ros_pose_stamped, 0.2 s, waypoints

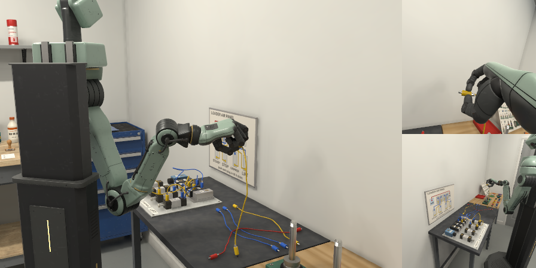R 66 -588 361, 45 -59 -67, 4 -73 68, 0, tips 23 41 129, 30 67 131, 8 54 76, -14 52 67. Base. Camera -1187 -768 651, 95 24 -19, 25 -97 0
pose: {position: {x: 0.0658, y: -0.5885, z: 0.3612}, orientation: {x: 0.907, y: 0.105, z: 0.210, w: 0.349}}
gripper: {position: 0.0005}
thumb: {thumb_x: 0.0234, thumb_y: 0.0408, thumb_z: 0.1291}
index: {index_x: 0.0297, index_y: 0.0669, index_z: 0.1313}
middle: {middle_x: 0.0085, middle_y: 0.0537, middle_z: 0.0755}
ring: {ring_x: -0.0135, ring_y: 0.0516, ring_z: 0.0671}
base: {forward: 0.0000, left: 0.0000, turn_left: 0.000}

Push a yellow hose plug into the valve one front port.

pose: {position: {x: 0.0630, y: -0.5918, z: 0.3981}, orientation: {x: 0.892, y: 0.105, z: 0.208, w: 0.387}}
gripper: {position: 0.0000}
thumb: {thumb_x: 0.0264, thumb_y: 0.0543, thumb_z: 0.1216}
index: {index_x: 0.0272, index_y: 0.0549, index_z: 0.1238}
middle: {middle_x: 0.0085, middle_y: 0.0538, middle_z: 0.0754}
ring: {ring_x: -0.0135, ring_y: 0.0516, ring_z: 0.0677}
base: {forward: 0.0001, left: 0.0000, turn_left: 0.000}
